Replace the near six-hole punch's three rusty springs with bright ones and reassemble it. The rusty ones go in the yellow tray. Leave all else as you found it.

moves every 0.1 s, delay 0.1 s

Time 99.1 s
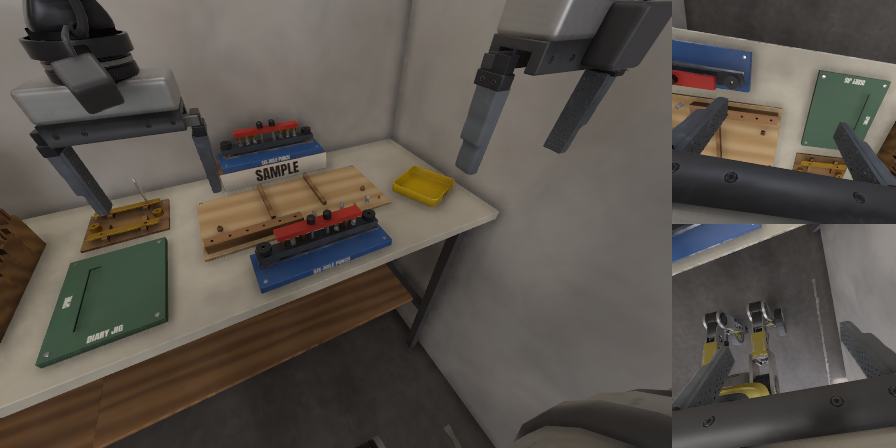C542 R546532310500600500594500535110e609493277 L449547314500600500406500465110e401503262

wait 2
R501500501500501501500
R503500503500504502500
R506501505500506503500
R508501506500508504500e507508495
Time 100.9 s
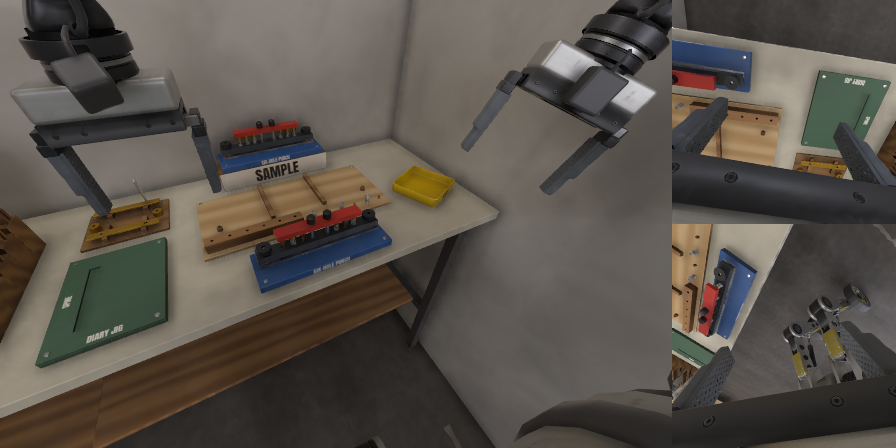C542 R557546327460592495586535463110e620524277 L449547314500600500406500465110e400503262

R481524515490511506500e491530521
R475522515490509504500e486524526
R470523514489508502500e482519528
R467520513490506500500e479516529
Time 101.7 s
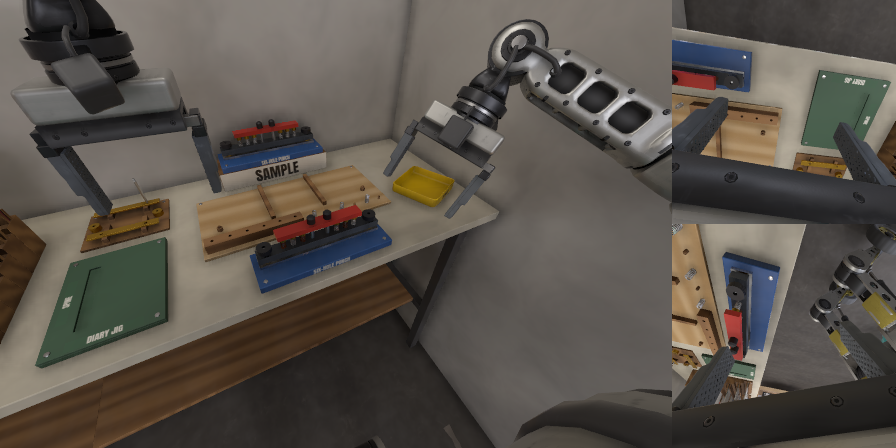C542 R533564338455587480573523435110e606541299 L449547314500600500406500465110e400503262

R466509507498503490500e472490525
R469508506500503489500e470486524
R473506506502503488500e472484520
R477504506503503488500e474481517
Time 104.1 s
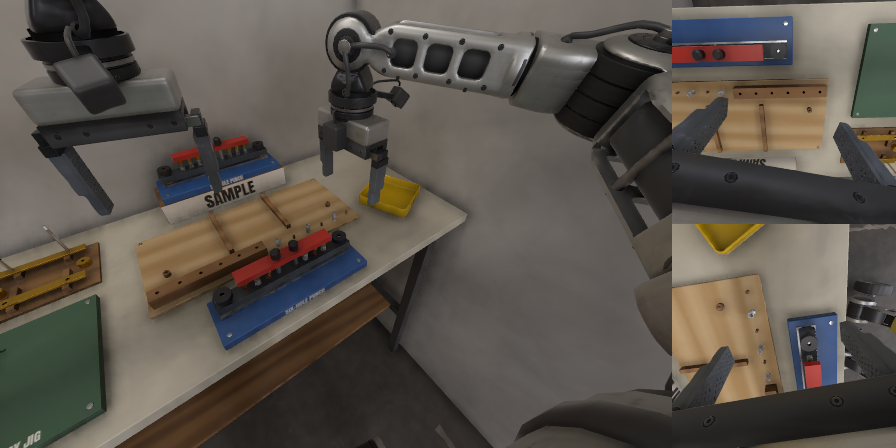C542 R508567349500600500564500423110e572519319 L450547314500600500406500465110e401503257

B518499474
R499499499
L499499498
R499499499
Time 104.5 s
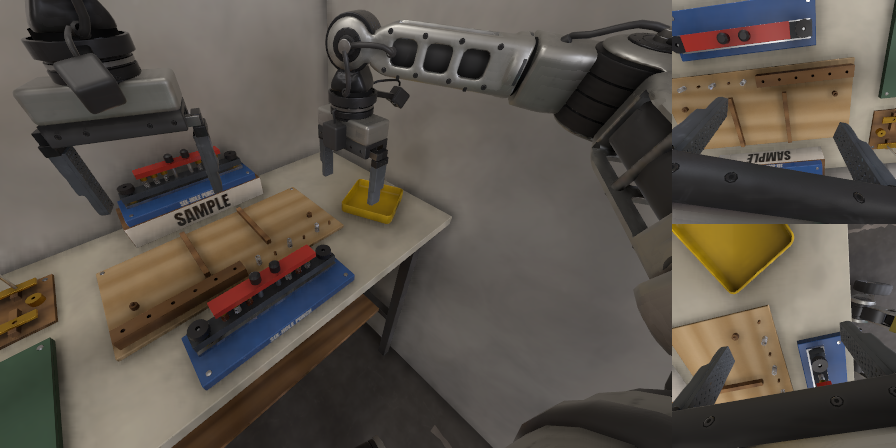C542 R507567349500600500564500423110e573519319 L449547314500600500406500465110e401503262

hold
hold
hold
R492501501500500500460 L503502499500493500460
R483503502500500500460 L507504498500486500460
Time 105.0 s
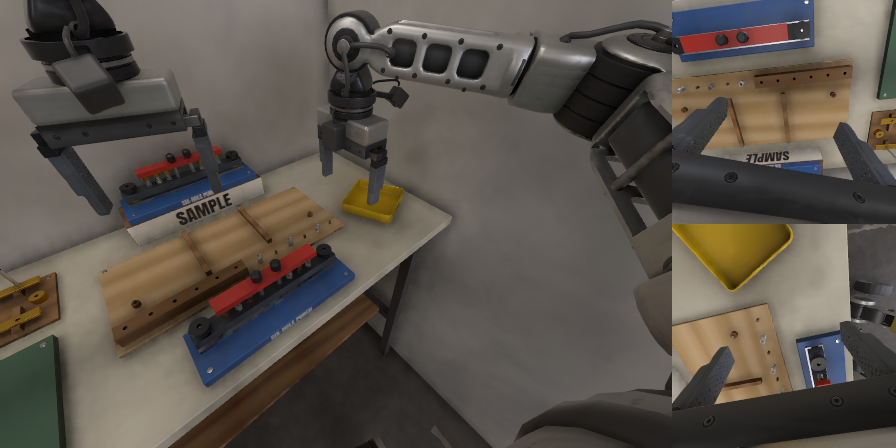C542 R507567349500600500564500423110e573519320 L449547314500600500406500465110e401504262

R473505504500500500460 L511506496500478500460
R466506505500500500460 L514508495500472500460
R467508504500500500468 L517510495500469500465
R473508504 L518512494500468500500
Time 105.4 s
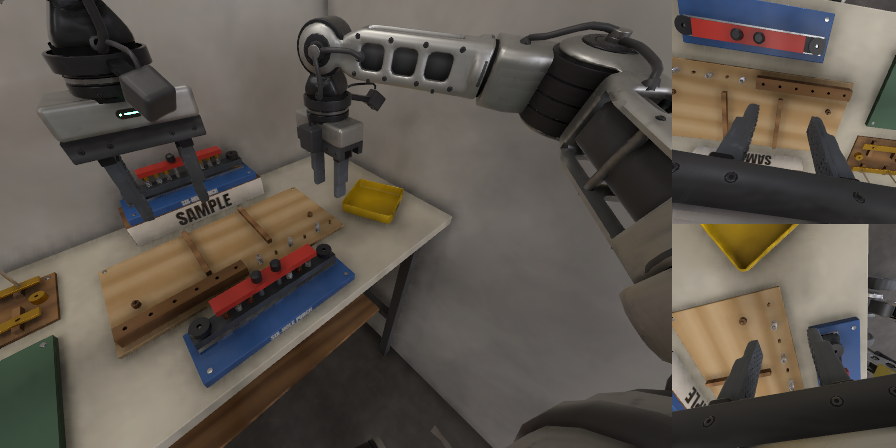C542 R497569351500600500564500423032e562519322 L454550312500600500421500438035e402503263

R482506503 L519513493500468500500e508494503
R489504501 L519513493500469500500e509493503
R496503500 L519514494500469500500
L518515495500468499500
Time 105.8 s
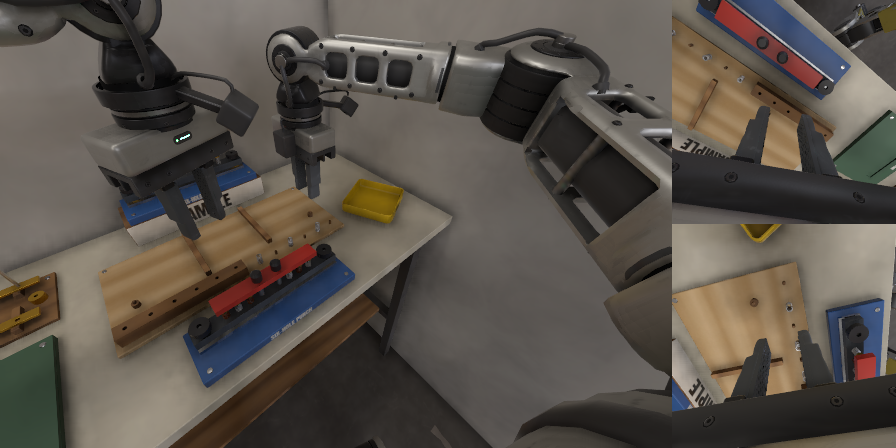C542 R488572352500600499564499423030e554521323 L462555309499600500458500409030e406500264

R500500501 L517516495500468499500
L516517494500468500500
R500500500 L515517495500468500500
L512517496501469500500e510495504
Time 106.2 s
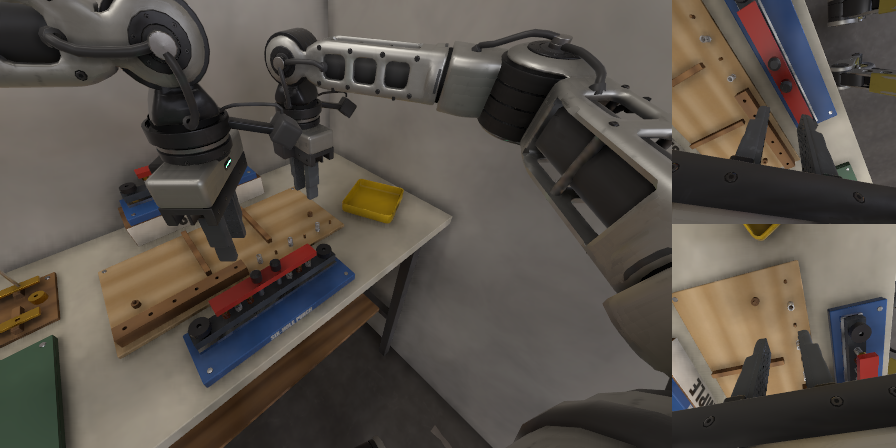C542 R488572352500600500564500423030e553521323 L469562307500600500505500400030e410500267

L509515497501469500500
L506512498500469500500
L504508499500475499500
L502505499500482499500
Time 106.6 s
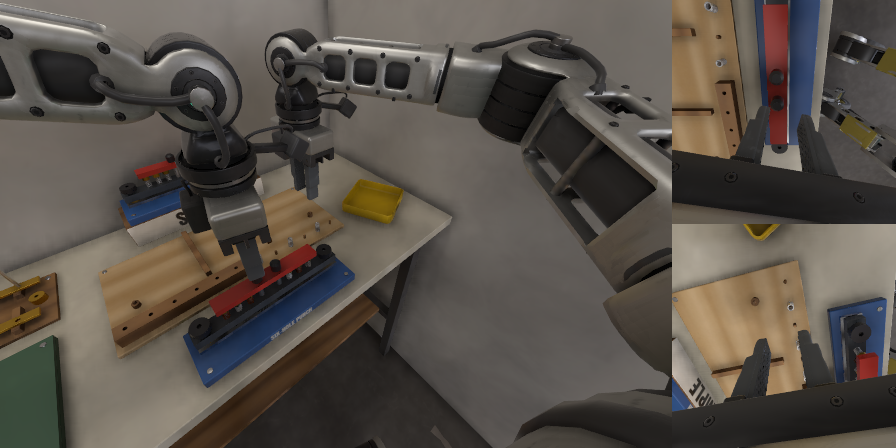C542 R488572352500600500564500423030e554521323 L473569305500600500550500413030e414498269

L501502499500490500500
L500500500
hold
hold
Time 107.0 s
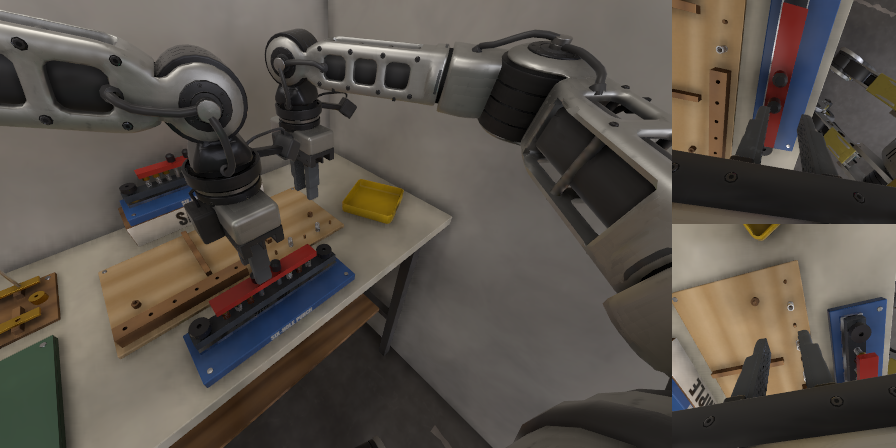C542 R488572352500600500564500423030e554521323 L474570305500600500564500423030e414498269

L496507504
L493514508
L495517506
L499515502
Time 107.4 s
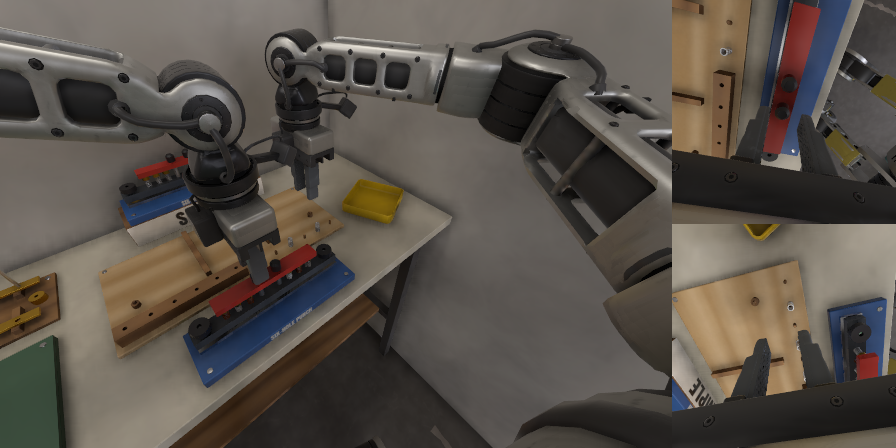C542 R488572352500600500564500423030e554521323 L472574307500600500564500423030e414500269

L500510500
L500506500
hold
hold
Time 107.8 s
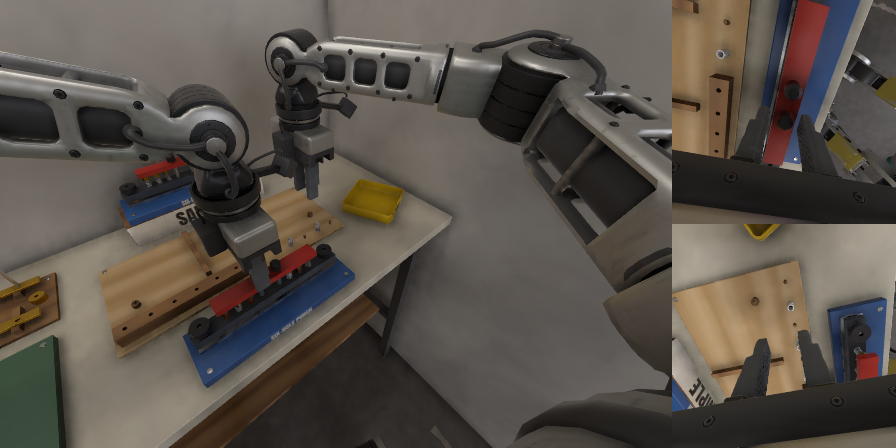C542 R488572352500600500564500423030e554521323 L472578308500600500564500423030e414502271

L500499500500500500470
hold
L500500500
hold
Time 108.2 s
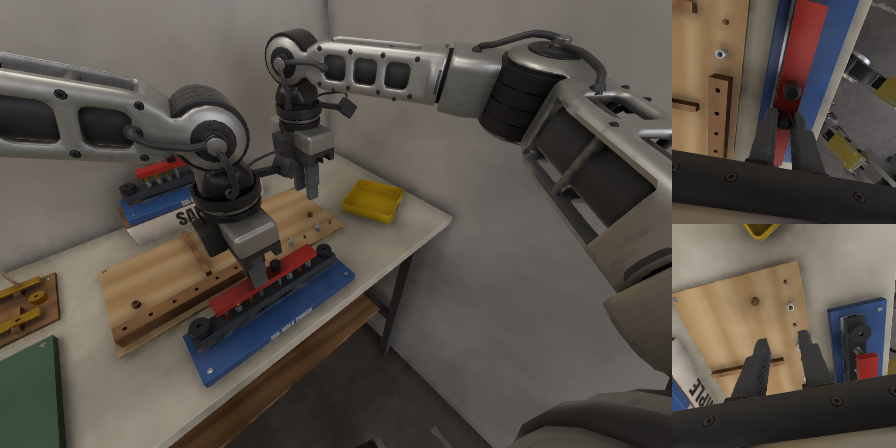C542 R488572352500600500564500423030e554521323 L472578307500600500564500423015e414502271

hold
L500497500
L500494500
L500489500
L500483500
L500479500
L497485500
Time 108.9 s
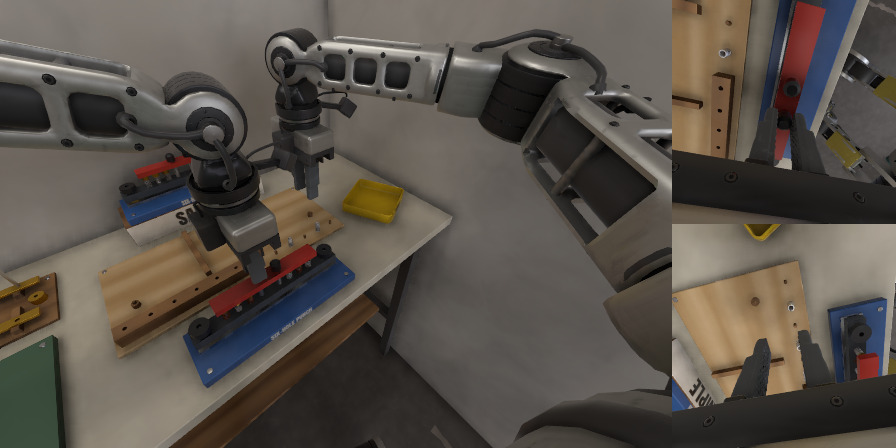C542 R488572352500600500564500423030e554521323 L472574308500600500564500423015e414500270

L483493502e490496491
L468502504e481501488
L459511505
R499500499 L456516506
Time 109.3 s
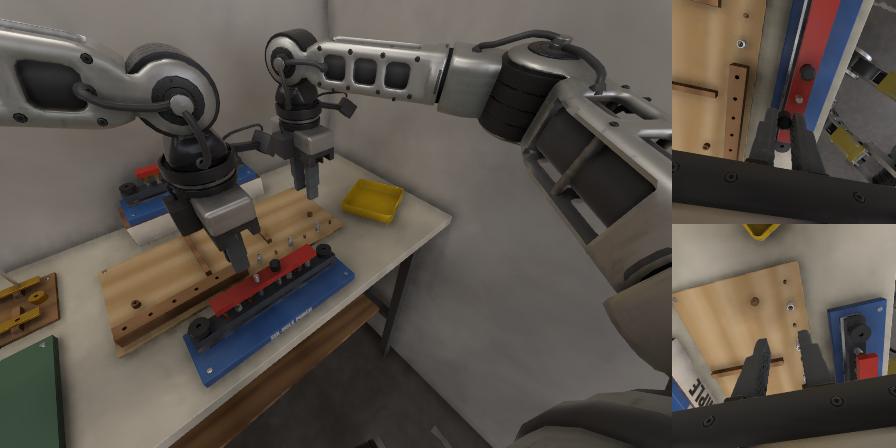C542 R488572352500600500564500423030e553521323 L465571309500600500564500423015e409499266

R499500495 L455520506
R498499488 L455521506
R495498478 L456523505
R493497468 L458523505
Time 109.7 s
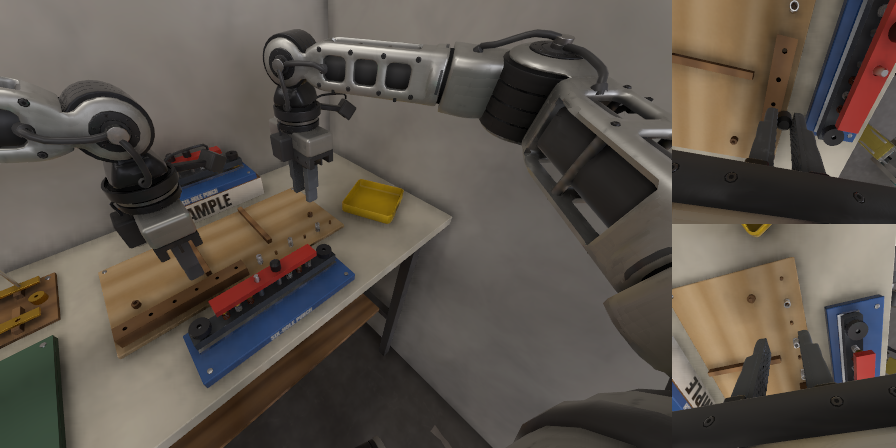C542 R487572350500600500564500423030e554521323 L446579311500600500564500423015e398505260

R491496461 L462523505
R491496457500500500500 L469520504
R490497455 L479515503e495506496
R490498455 L488510502
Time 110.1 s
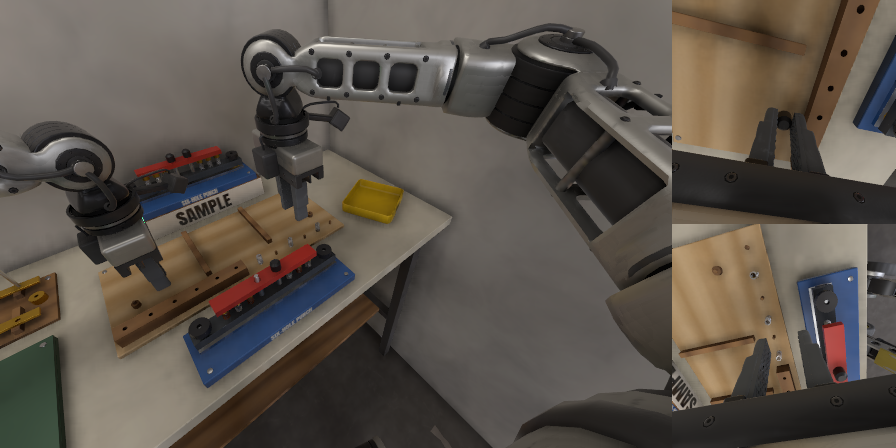C542 R483571334500600500564500423030e555519323 L430589314500600500564500423015e391512256

R492500460e491494499 L495504501
R493501466e491494499
R495503476 L500500500
R497503486
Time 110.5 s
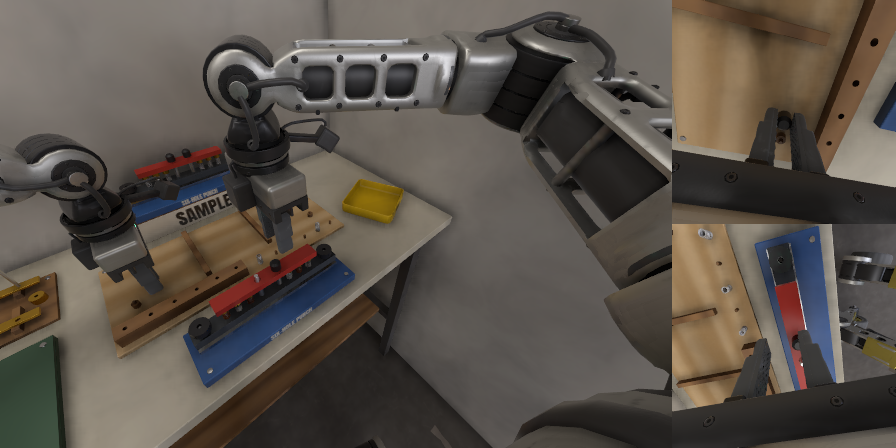C542 R479570316500600500564500423030e551517322 L426591314500600500564500423015e391513256

R499502494
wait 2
R500500500
R500501500
R499507500 L500504500
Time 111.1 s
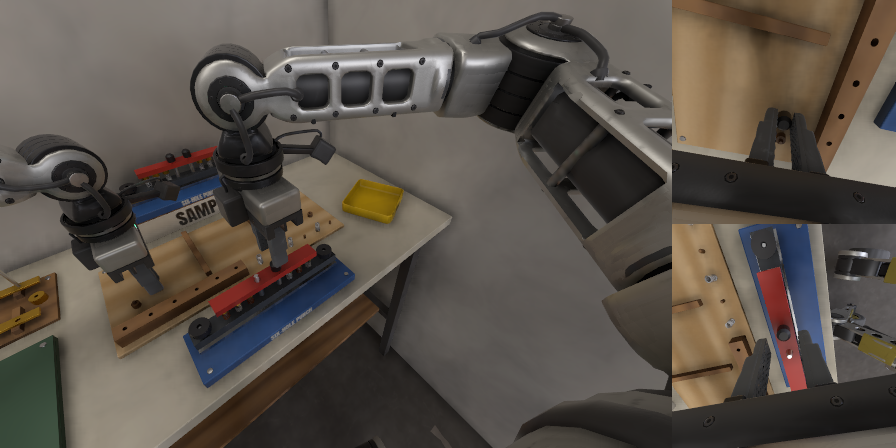C542 R479571312500600500564500423030e550517322 L426592314500600500564500423015e391513256

R499512500 L500508500
R500514500 L500509500
R500513500 L500507500
R500509500 L500505500
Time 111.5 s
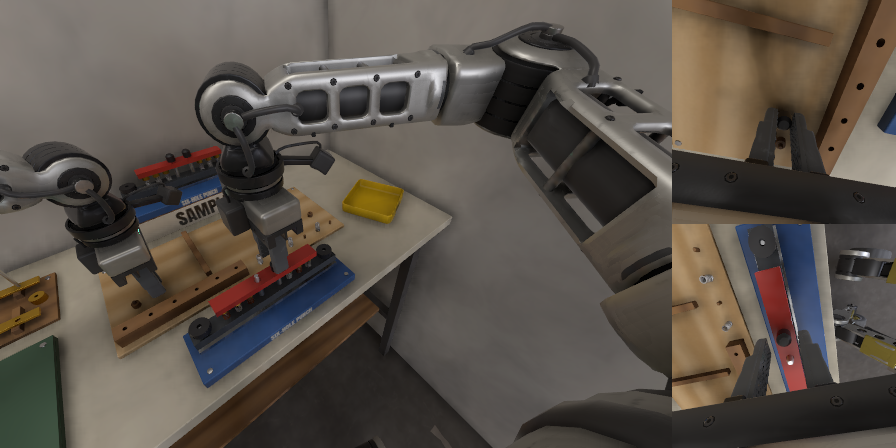C542 R478576312500600500564500423030e550519323 L426594314500600500564500423015e391514256

R500505500 L500503500
hold
hold
R500500501500500500470 L500501500500500500515
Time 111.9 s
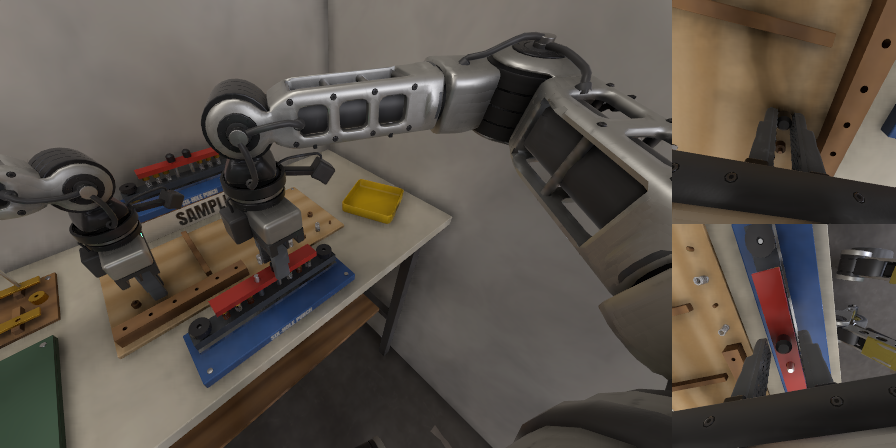C542 R478578312500600500564500423030e550521323 L426595314500600500564500423015e391515257

hold
R500500500
hold
L500499500
R500497500 L500496500
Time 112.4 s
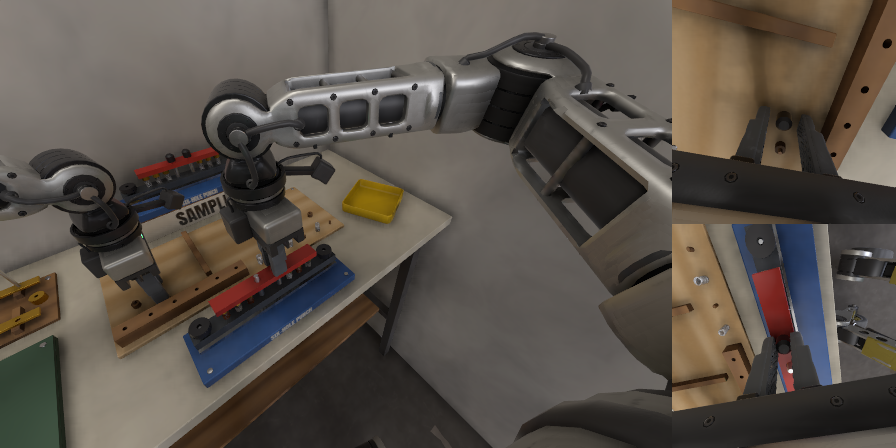C542 R478578313500600500564500423015e550521323 L426596314500600500564500423030e391515257

R500494500 L500493500
R500489500 L500489500
R500483500 L500486500
R500482500 L501491500
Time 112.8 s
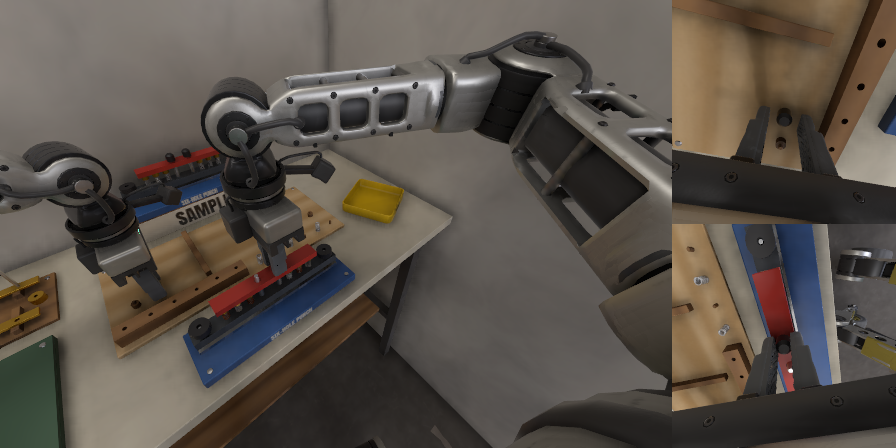C542 R478577312500600500564500423015e550520323 L426593314500600500564500423030e391514256

R500486503 L500498500
R500494516
R501503531
R501512540
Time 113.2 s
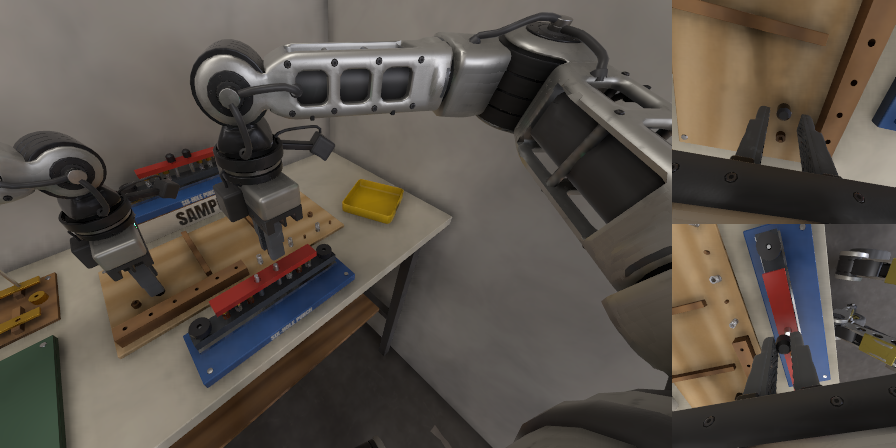C542 R478571316500600500564500423015e550517323 L426591314500600500564500423030e391513256

R501518544
R501521545
R501523544 L502498500
R501523544 L513489499
